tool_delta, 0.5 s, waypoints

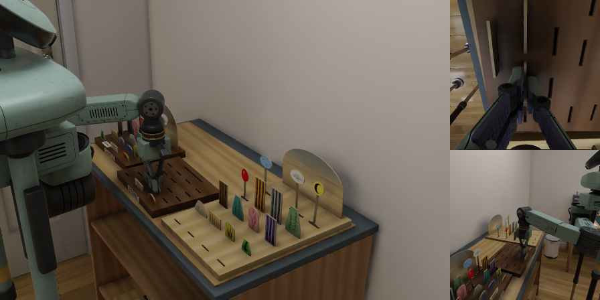R -196 728 1334, 0 100 0, 86 0 51, 3. Base. Camera 784, 0 42 91, 100 -1 0

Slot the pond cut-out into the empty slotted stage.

R500500502500500500515
